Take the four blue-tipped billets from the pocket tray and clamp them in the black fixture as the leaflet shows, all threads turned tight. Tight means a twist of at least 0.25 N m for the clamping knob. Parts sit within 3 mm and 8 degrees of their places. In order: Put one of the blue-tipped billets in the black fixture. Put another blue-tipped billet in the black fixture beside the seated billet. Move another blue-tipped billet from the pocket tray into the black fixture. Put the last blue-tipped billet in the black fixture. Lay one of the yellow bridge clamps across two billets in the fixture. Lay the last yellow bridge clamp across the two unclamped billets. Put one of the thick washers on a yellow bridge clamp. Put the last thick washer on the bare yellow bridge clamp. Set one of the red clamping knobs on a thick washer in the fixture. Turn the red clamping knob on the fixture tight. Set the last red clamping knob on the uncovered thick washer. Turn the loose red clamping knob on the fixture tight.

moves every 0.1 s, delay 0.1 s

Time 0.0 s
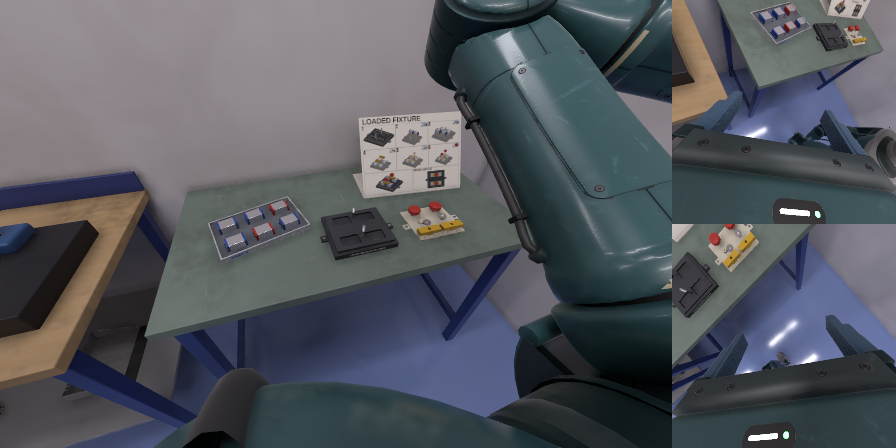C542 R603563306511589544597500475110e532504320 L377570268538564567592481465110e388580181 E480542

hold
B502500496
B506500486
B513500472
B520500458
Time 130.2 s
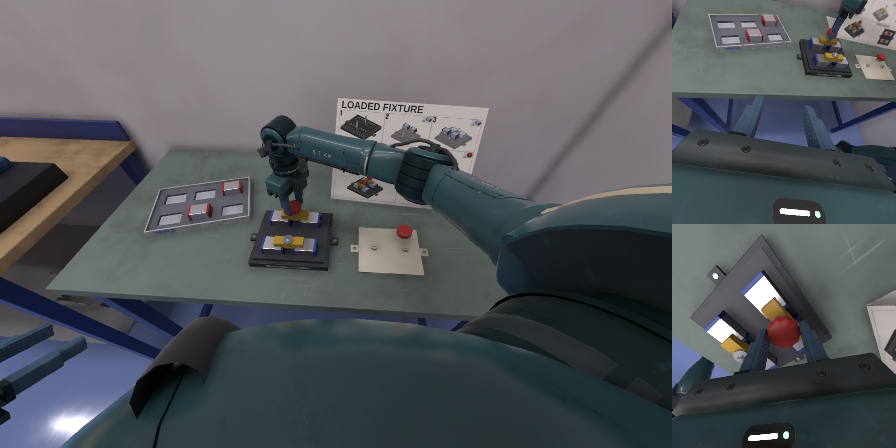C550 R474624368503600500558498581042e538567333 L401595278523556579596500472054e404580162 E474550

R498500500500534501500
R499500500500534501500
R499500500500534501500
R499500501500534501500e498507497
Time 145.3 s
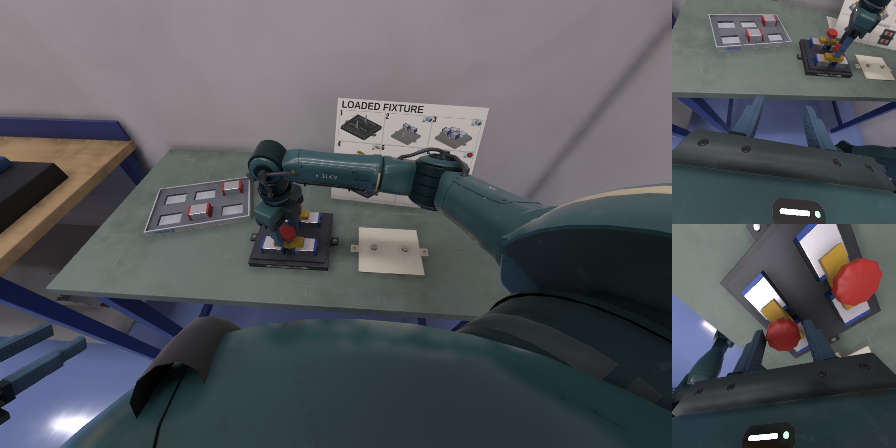C550 R473625345503600500529499596053e545568333 L401595278523556579596500472054e404580162 E474550

R500499500500442500500
R500500500500442500500
R500500500500442500500
R500500500500442500500
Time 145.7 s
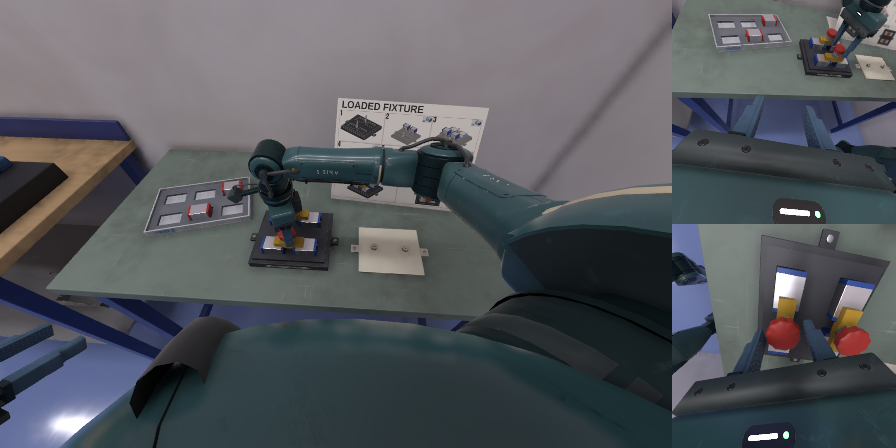C550 R473624344503600500449502586053e544564335 L401595278523556579596500472054e404580162 E474550

R499500500500442501500
R500500499500442500500
R500499499500442500500
R500500500500442500500
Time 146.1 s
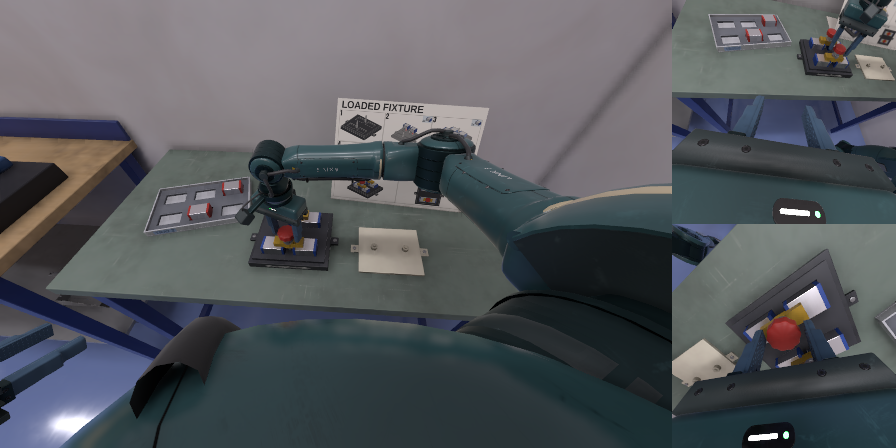C550 R473624344503600500402503520053e544561336 L401595278523556579596500472054e404580162 E474550

R500500500500442500500
R500500500500442500500
R500500500500443500500
R500500500500451500500
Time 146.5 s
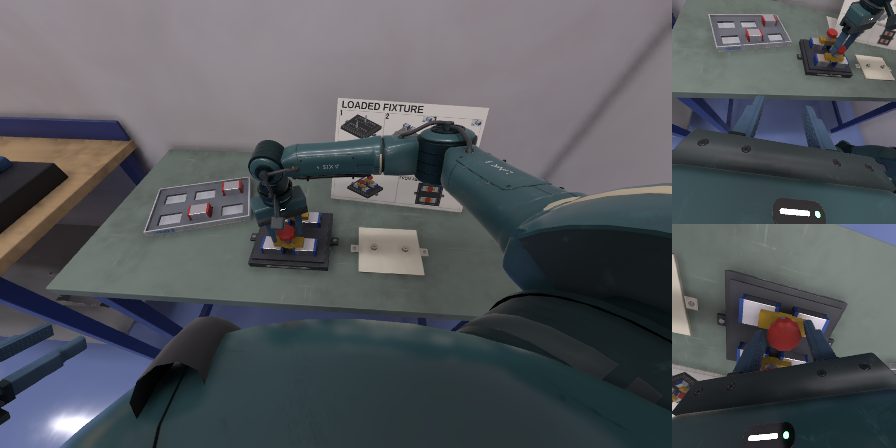C550 R473624344503600500419503441053e544558337 L401595278523556579596500472054e404580162 E474550

R500500500500462500500
R499500500500478500500
hold
R500500500
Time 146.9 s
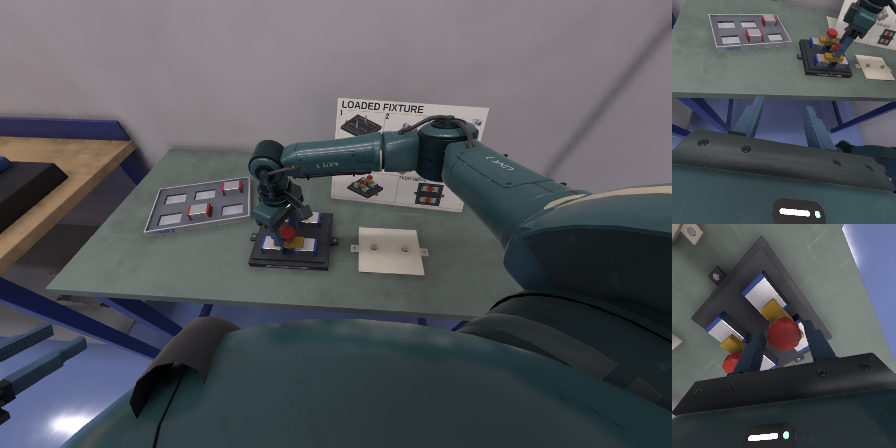C550 R472624344503600500454501411053e544557337 L401595278523556579596500472054e404580162 E474550

R500500500500501500477
hold
R500500500500500500500
hold
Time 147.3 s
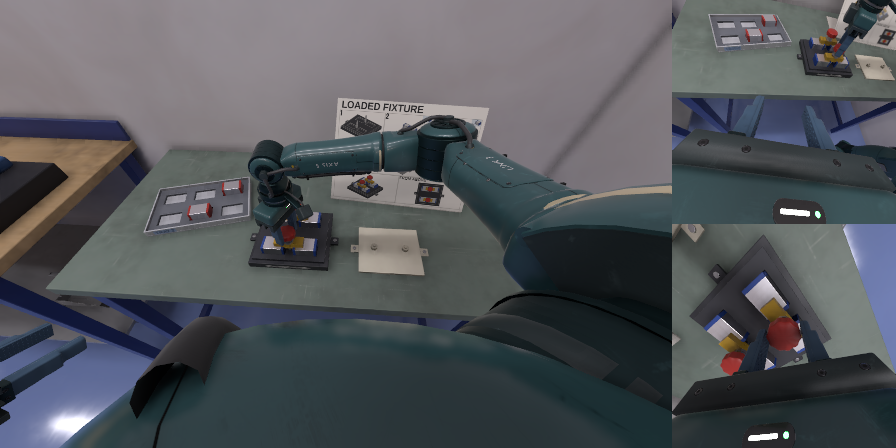C550 R472624344503600500453502412042e544557337 L401595278523556579596500472054e404580162 E474550

hold
hold
R500500500500523500500
R500500500500546500500e501508498
R500500500500557500500
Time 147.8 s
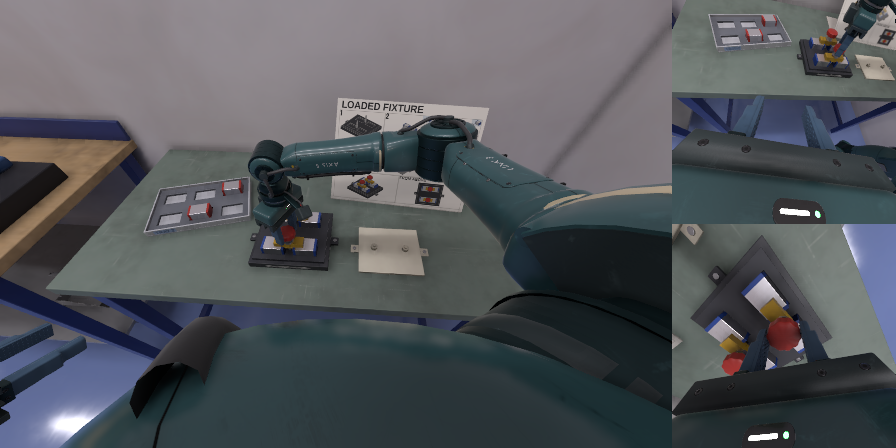C550 R473624344503600500436502423042e544558337 L401595278523556579596500472054e404580162 E474550

R500500500500558500500
R500500500500558500500
R500500500500558500500
R500500500500559500500
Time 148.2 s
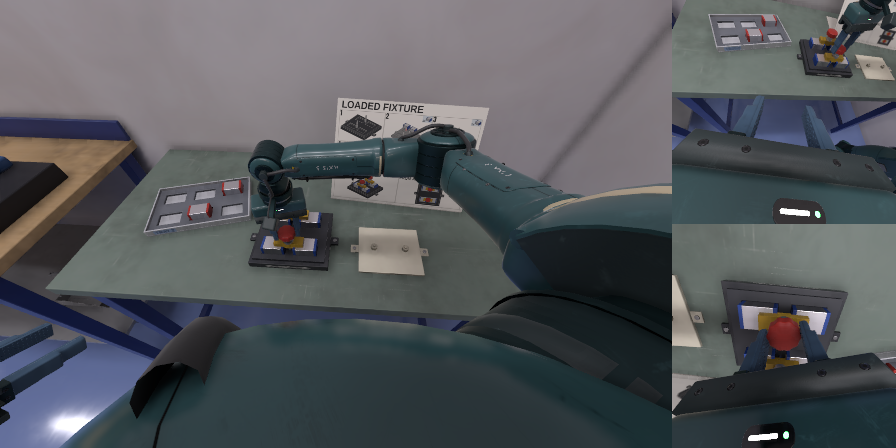C550 R472624344503600500400503495042e544561336 L401595278523556579596500472054e404580162 E474550

R500500500500559500500
R500500500500558500500
R500499500500558500500
R500499500500558500500
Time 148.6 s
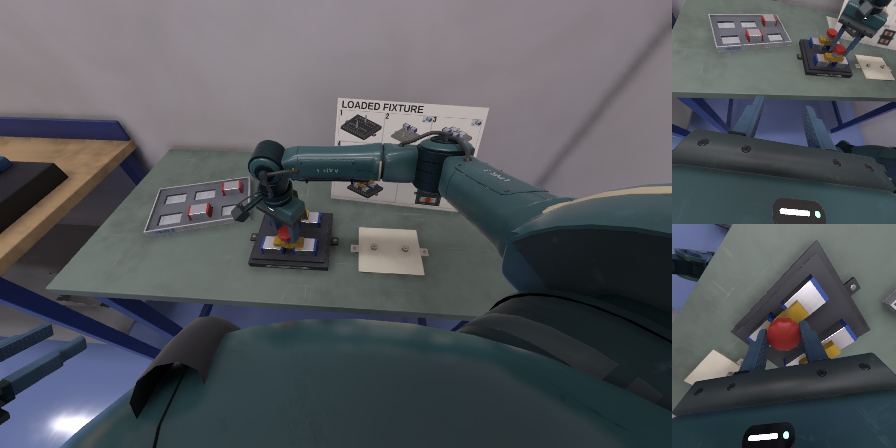C550 R472624344503600500429502571042e544564335 L401595278523556579596500472054e404580162 E474550

R500499500500558500500e500511496
R500499500500558500500
R500499501500558500500
R500499501500558500500
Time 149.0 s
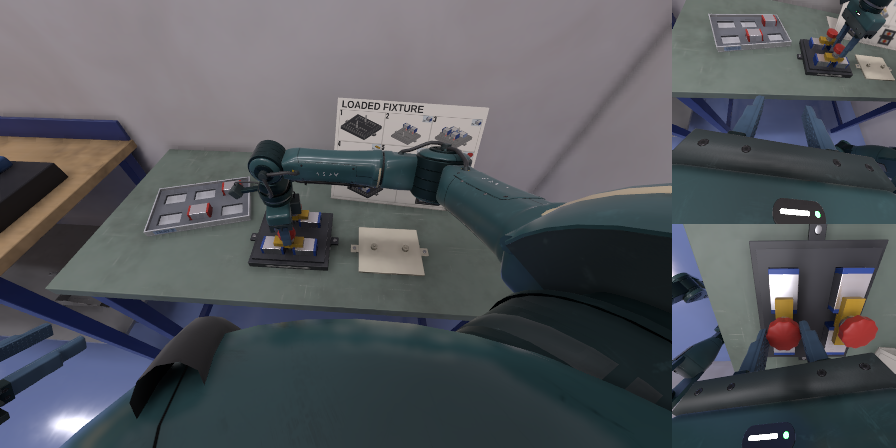C550 R472624344503600500504499600042e544568333 L401595278523556579596500472054e404580162 E474550

R501499501500559500500
R501499501500559500500
R501499501500558500500
R501499501500558500500
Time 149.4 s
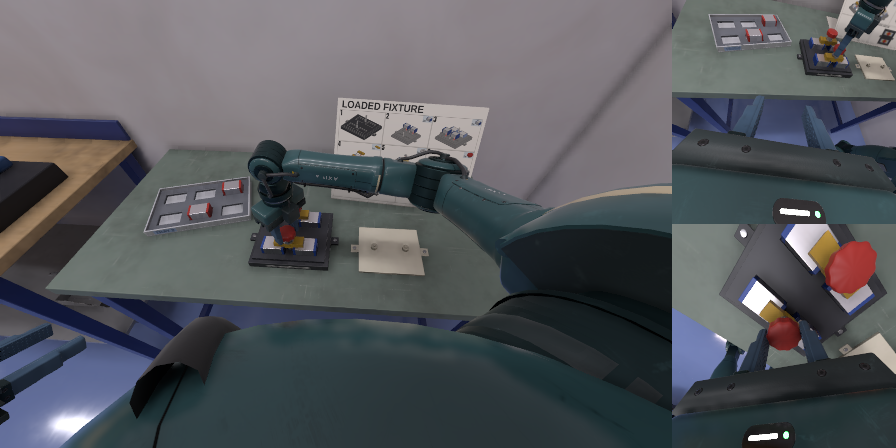C550 R473624344503600500577497564042e544572332 L401595278523556579596500472054e404580162 E474550

R501499501500558500500e498513493
R501500501500558500500
R501500501500559500500
R502500502500559500500
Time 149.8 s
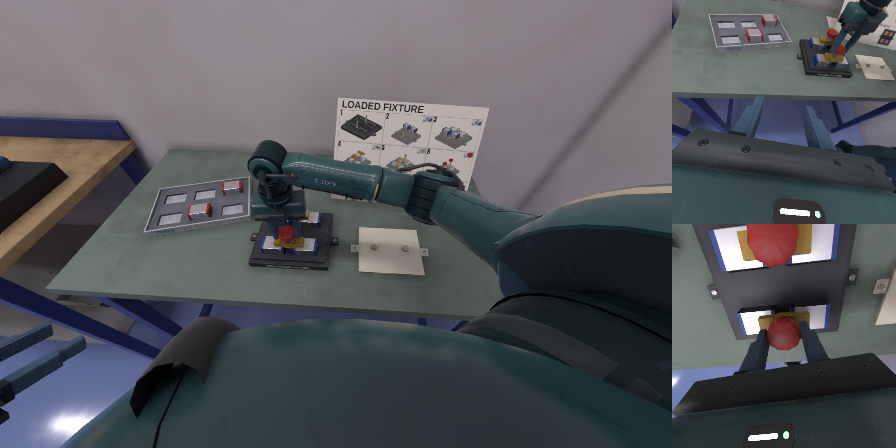C550 R472624344503600500599497487042e543577329 L401595278523556579596500472054e404580162 E474550

R502500502500558500500
R502500502500558500500
R502500502500556499500
R502500502500546499500
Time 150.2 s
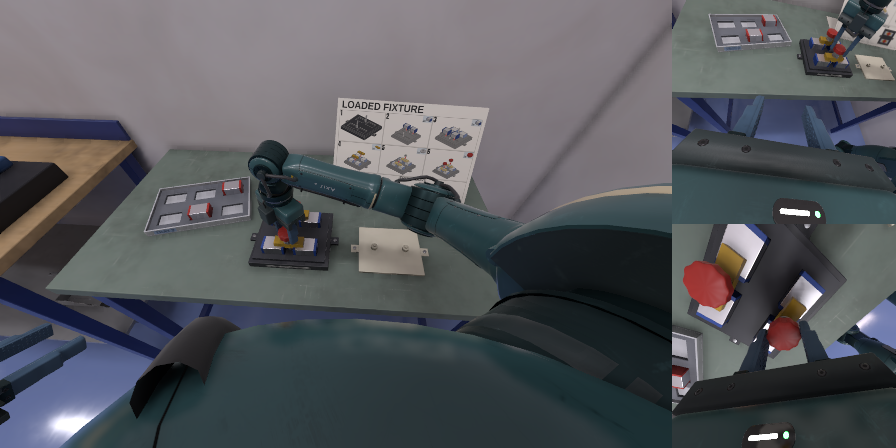C550 R472624344503600500557498418042e542582325 L401595278523556579596500472054e404580162 E474550

R503500502500533499511
R503500502500517499500
hold
hold
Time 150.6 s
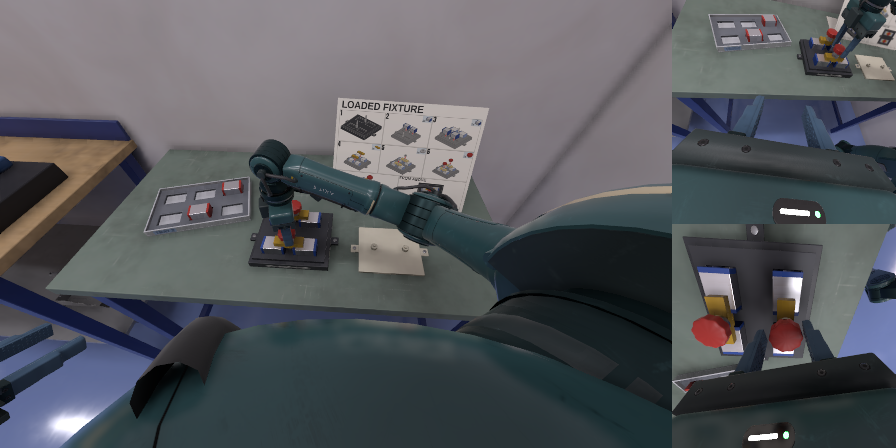C550 R473624345503600500520499402053e541584324 L401595278523556579596500472054e403580162 E474550

R499500499500496500500
R499500499500477500500
R500500500500456500500
R500500500500444500500
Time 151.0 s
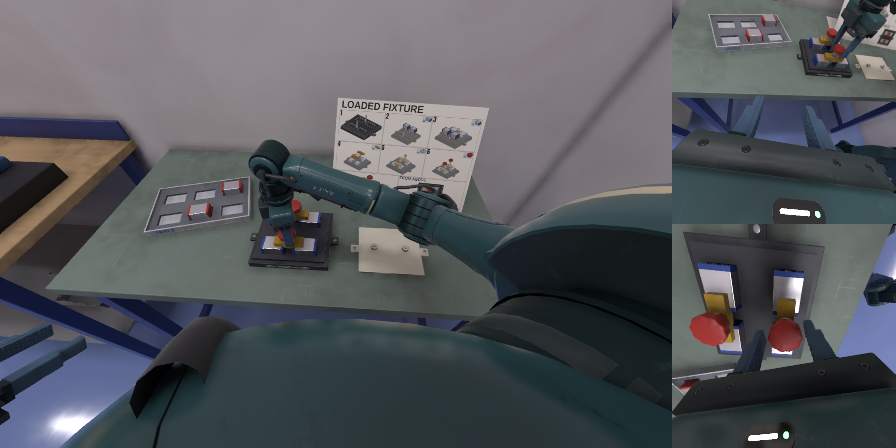C550 R472624344503600500541499409053e542582326 L401595278523556579596500472054e404580162 E474550

R500499500500442501500
R500499499500442501500e503490506
R500500499500442500500
R499500500500442500500
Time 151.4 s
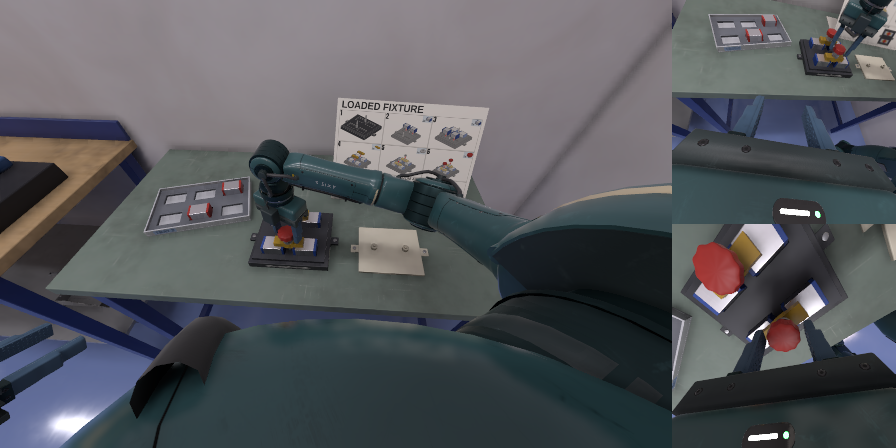C550 R473625344503600500595497468053e543577329 L401595278523556579596500472054e404580162 E474550

R499500500500442500500
R500499500500442500500
R500499500500442500500
R500500500500442501500
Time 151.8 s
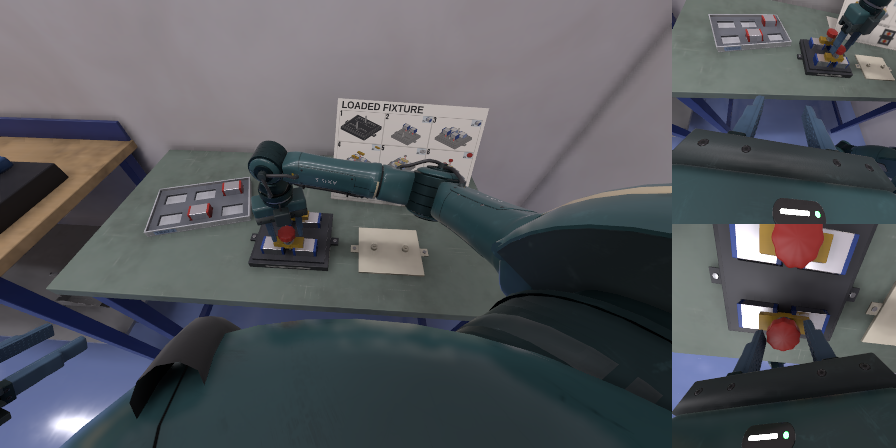C550 R473625344504600500587497549053e544572331 L401596278523556579596500472054e404580162 E474550

R500500500500442501500
R500500500500442500500
R499499500500442500500
R499500500500442500500
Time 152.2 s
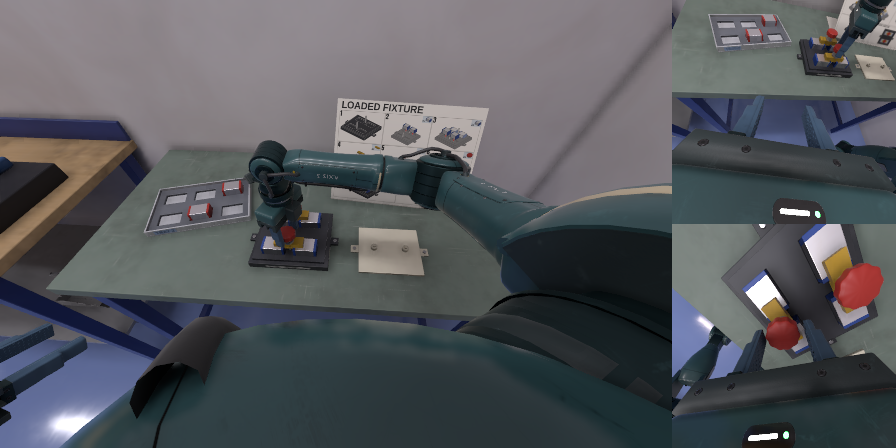C550 R473625344503600500523499597053e544568333 L401596278523556579596500472054e404580162 E474550

R500500500500442500500
R500500500500442500500
R500500500500442500500
R500500500500442500500
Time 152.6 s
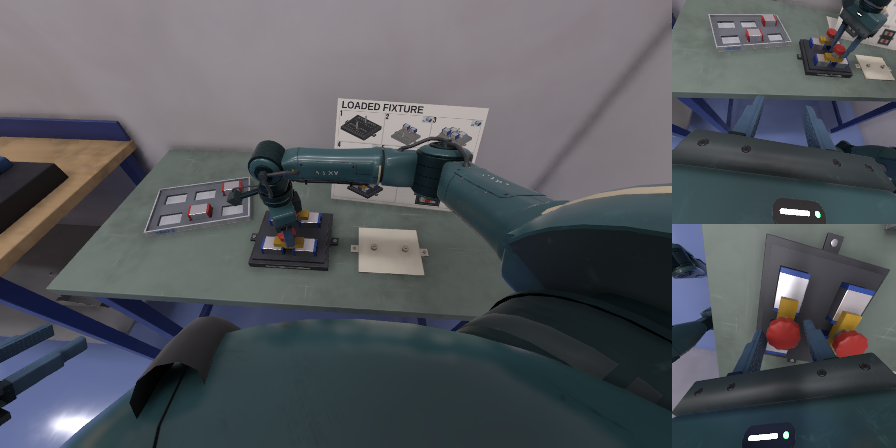C550 R472625344503600500443502582053e544564335 L401596278523556579596500472054e404580162 E474550

R500499500500442500500
R500499500500442500500
R500500500499442500500
R500500500499442500500
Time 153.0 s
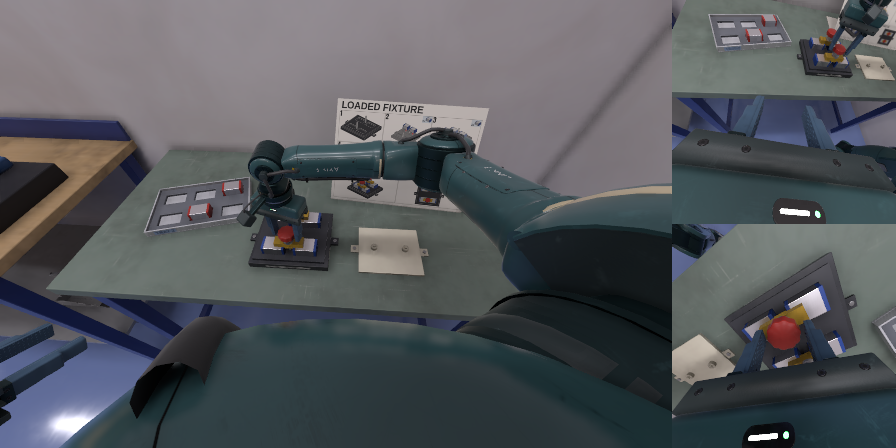C550 R473625344503600500401503514053e544561336 L401596278523556579596500472054e404580162 E474550

R500500500500442500500
R500500500500442500500
R500500500500443500500
R499500500500451500500
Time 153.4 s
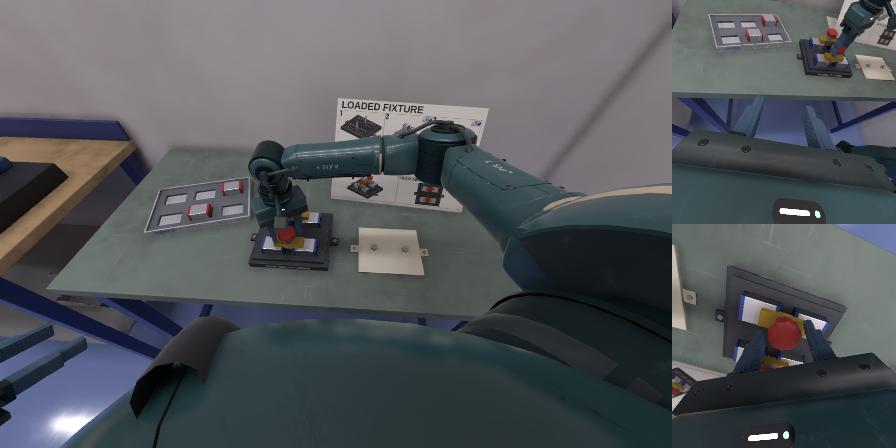C550 R473625345503600500423503436053e544558337 L401596278523556579596500472054e404580162 E474550

R500500499500462500500
R500500500500479500500
R500500500500492500500
hold
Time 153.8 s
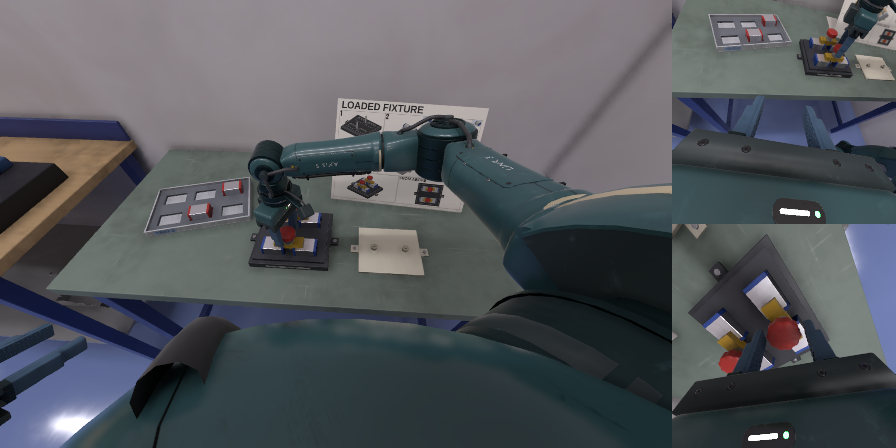C550 R473625345503600500459501409053e544557337 L401596278523556579596500472054e404580162 E474550

R500500500500500500477
hold
hold
hold
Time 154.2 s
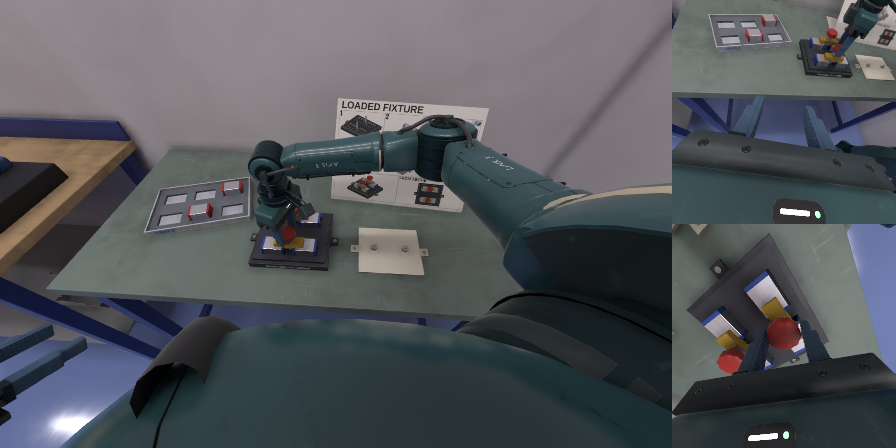C550 R473625344503600500459501409043e544557337 L401596278523556579596500472054e404580162 E474550

hold
hold
R500500500500524500500
R500500500500547500500
R500500500500557500500e501509498
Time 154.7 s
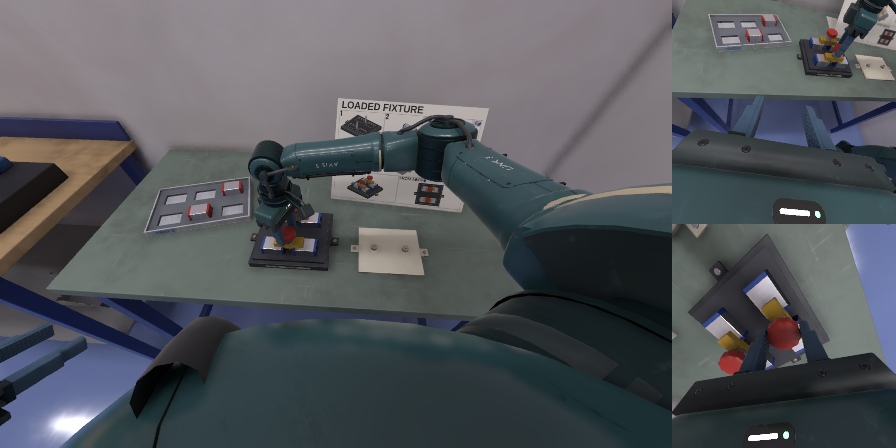C550 R473625344503600500440502420042e544558337 L401596278523556579596500472054e404580162 E474550

R500500500500557500500
R500500500500558500500
R500500500500559500500
R500500500500558500500
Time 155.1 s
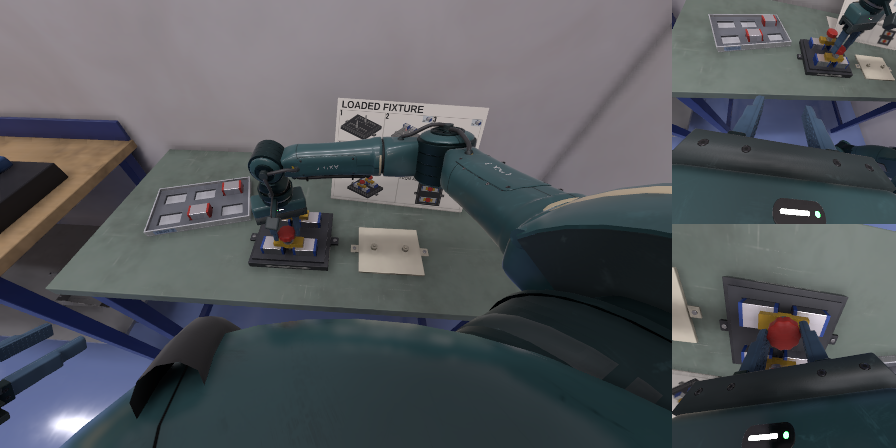C550 R473624344503600500401503489042e544561336 L401595278523556579596500472054e404580162 E474550

R500500500500558500500
R500500500500558500500
R500499500500558500500
R500499500500558500500
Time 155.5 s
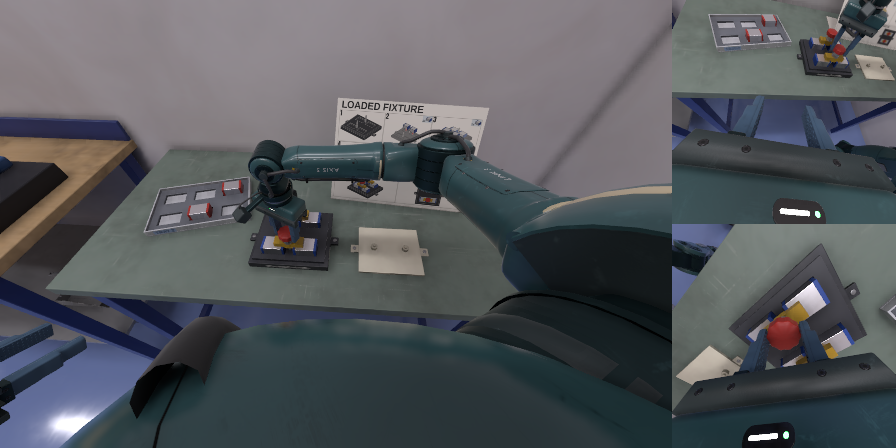C550 R472625344503600500425502566042e545564335 L401595278523556579596500472054e404580162 E474550

R500499500500559500500
R500499500500559500500e500512495
R500499500500558500500
R500499501499558500500
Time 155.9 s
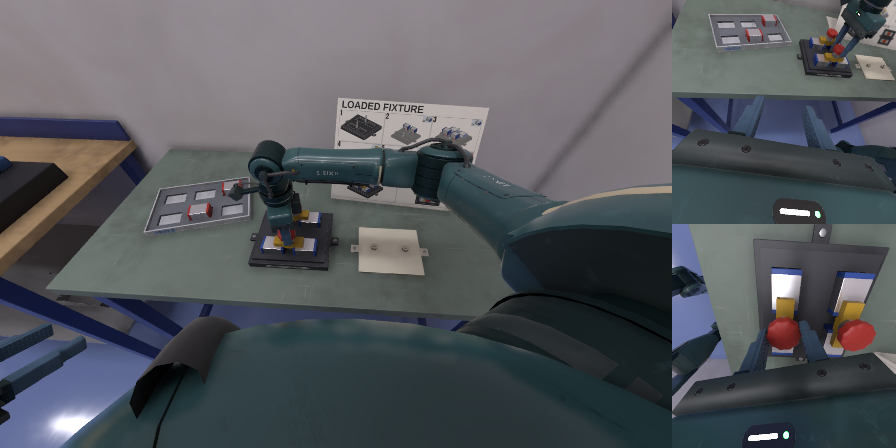C550 R472625344503600500499500600042e544568333 L401595278523556579596500472054e404580162 E474550

R501499501499558500500
R501499501500558500500
R501499501500558500500
R501499501500559500500
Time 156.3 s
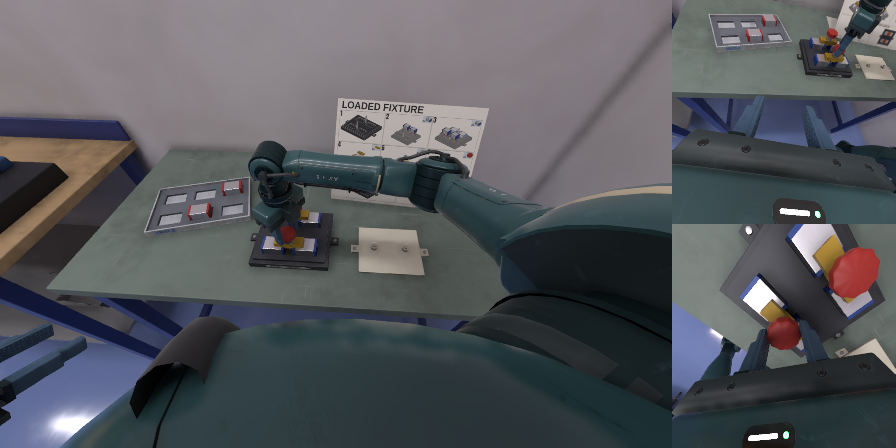C550 R473625344503600500573498569042e544572332 L401596278523556579596500472054e404580162 E474550

R501499501500559500500
R501500501500558500500
R501500501500558500500
R501500501500558500500
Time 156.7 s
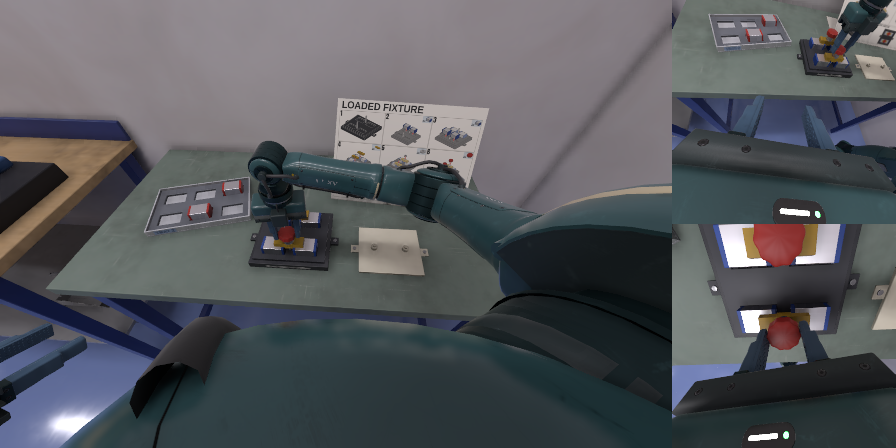C550 R472625344503600500600497493042e543576329 L401595278523556579596500472054e404580162 E474550

R502500501500559500500e497515491
R502500502500559500500
R502500502500557500500
R502500502500549500500
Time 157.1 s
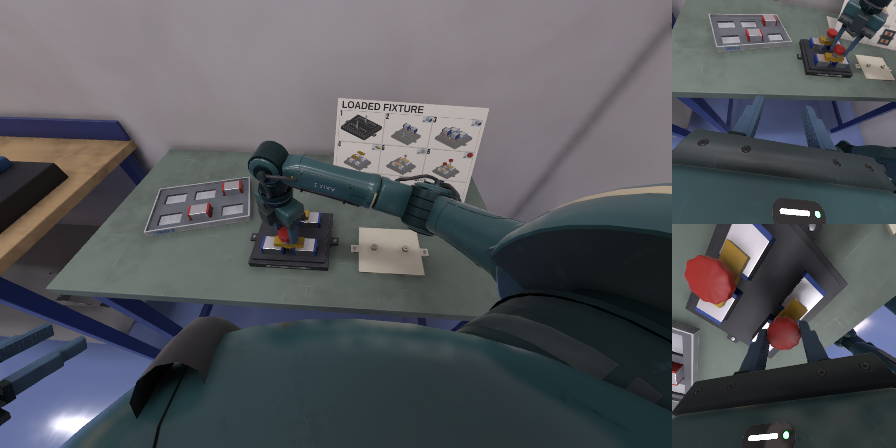C550 R472625344503600500561498421042e542582326 L402595278523556579596500472054e404580162 E474550

R502500502500538499511
R502500502500522499500
hold
R500500499500501500500
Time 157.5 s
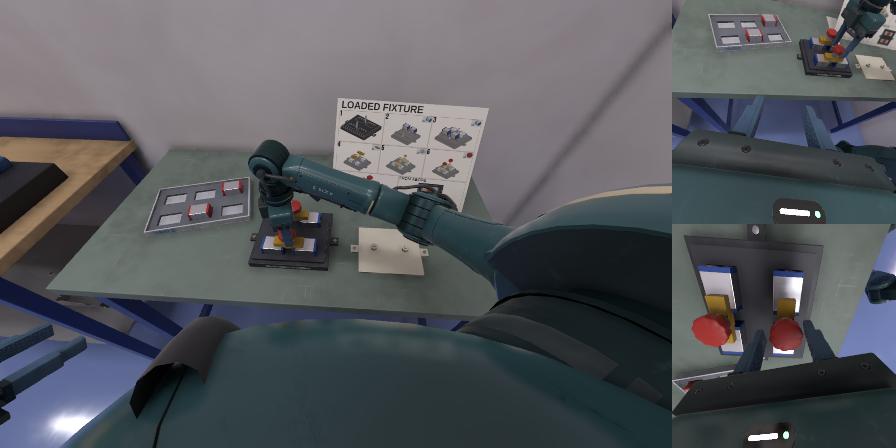C550 R472624345503600500520499402053e541584324 L401595278523556579596500472054e404580162 E474550

R500500499500496500500
R500500499500477500500
R500500500500456500500
R500500500500444500500
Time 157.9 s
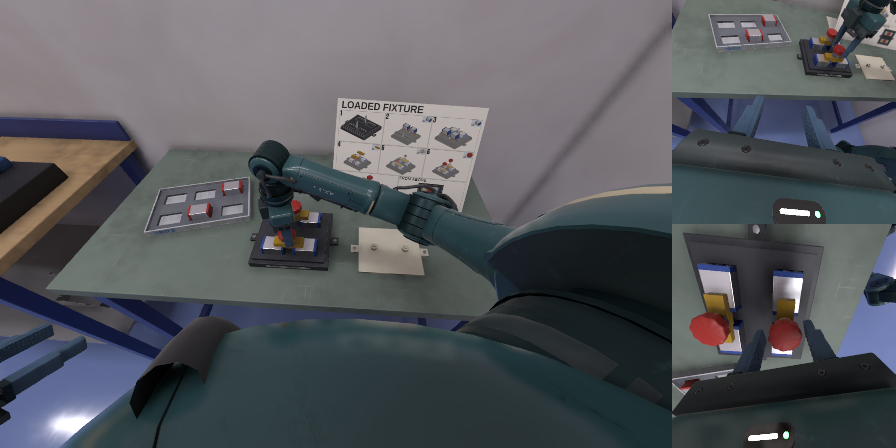C550 R472625344503600500540499408053e542582326 L401595278523556579596500472054e404580162 E474550

R500500500500442501500
R500499500500442501500
R499499500500442500500
R499499500500442500500
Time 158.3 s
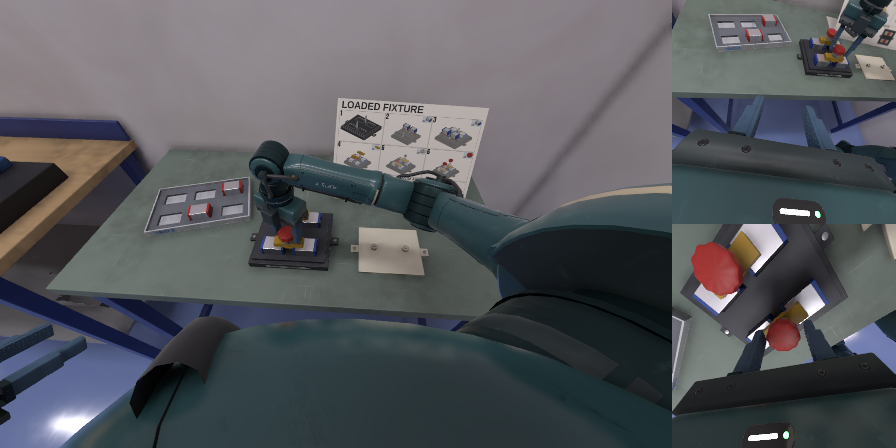C550 R473624345503600500595498468053e543576329 L401595278523556579596500472054e404580162 E474550

R500500500500442500500
R500500500500442500500
R500500500500442500500
R500500500500442500500
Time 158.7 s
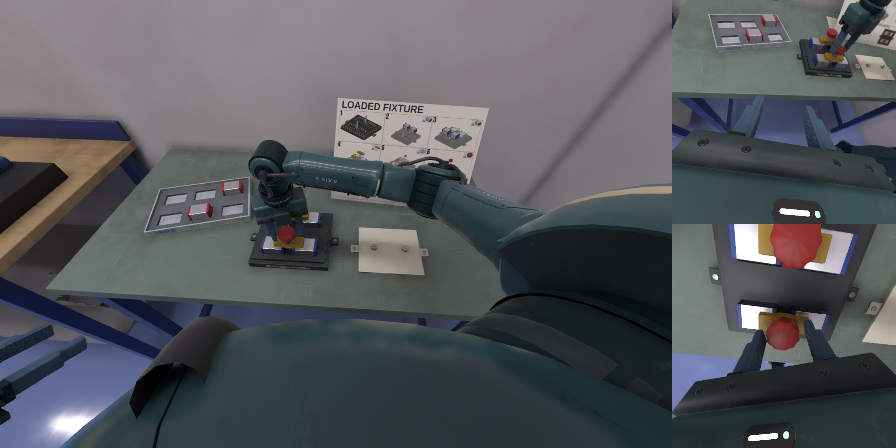C550 R472625344503600500588497548053e544571332 L401595278523556579596500472054e404580162 E474550

R500500500500442500500
R499499499500442501500
R499499500500442501500
R500500500500442500500
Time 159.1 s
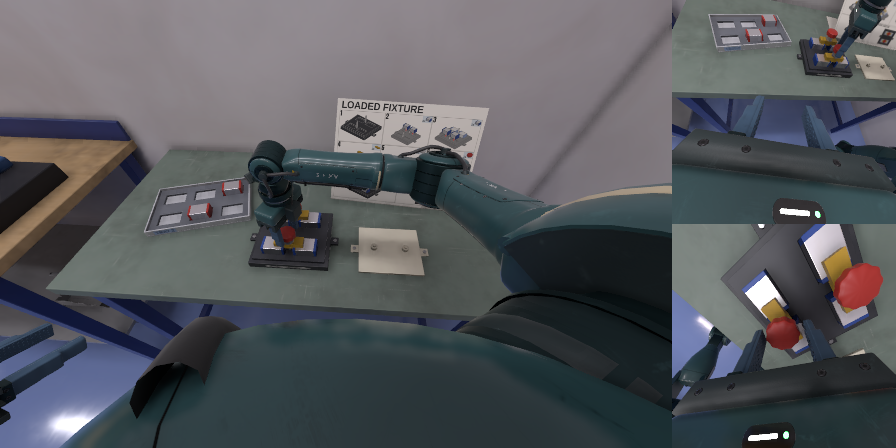C550 R472624344503600500523499597053e545567334 L401595278523556579596500472054e404580162 E474550

R500500500500442500500
R500500500500442500500
R500500500500442500500
R500500500500442500500
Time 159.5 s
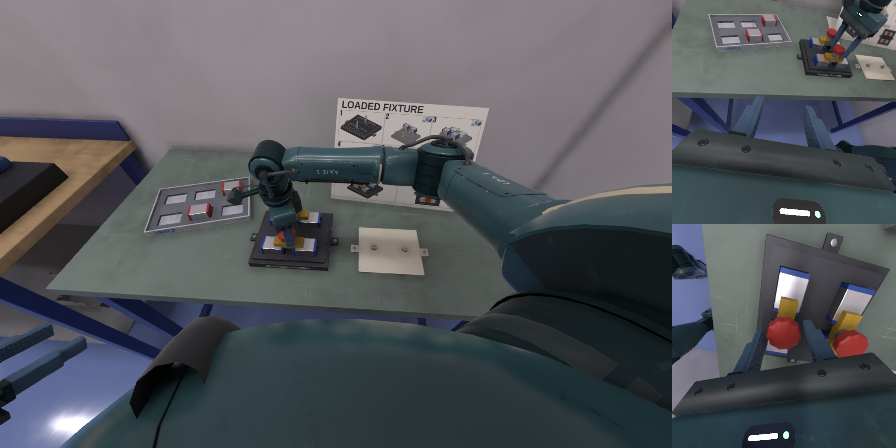C550 R472624344503600500444501583053e545563335 L401595278523556579596500472054e404580162 E474550

R500500500500442500500
R500499500500442500500
R500500500500442500500
R500500500500442500500
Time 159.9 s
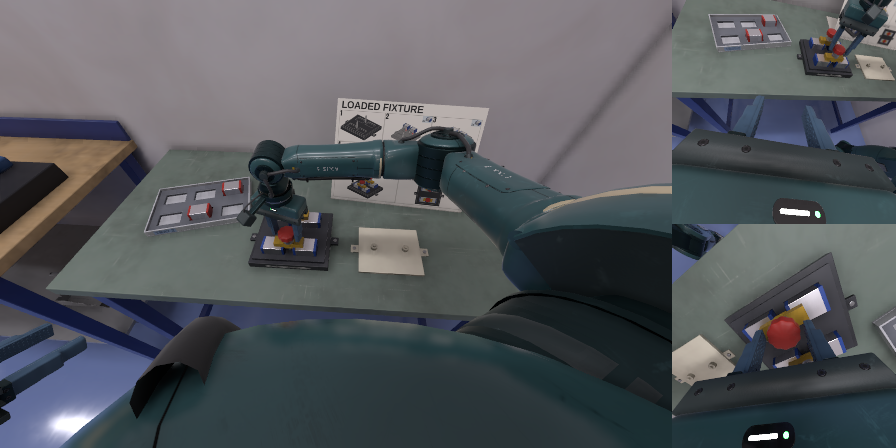C550 R473624344503600500401503514053e544560336 L401595278523556579596500472054e404580162 E474550

R499500500500442500500
R500500500500442500500
R500499500500443500500
R500500499500451500500
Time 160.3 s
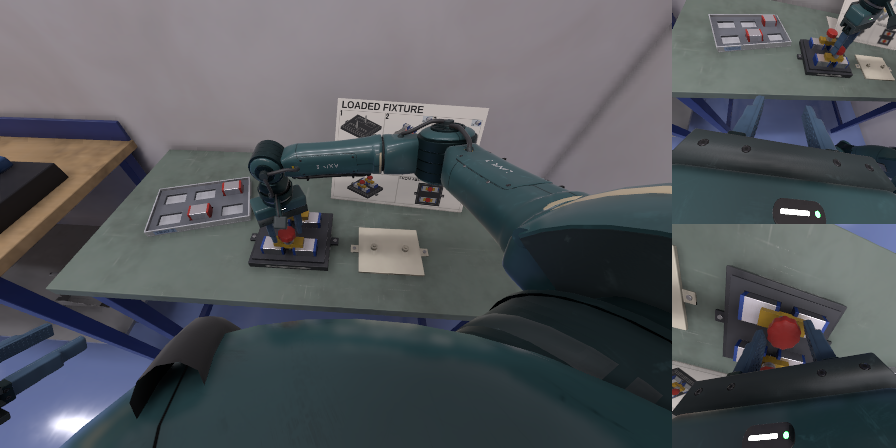C550 R473624345503600500423502437053e544557337 L401595278523556579596500472054e404580162 E474550

R499500500500462500500
R500500500500478500500
hold
hold
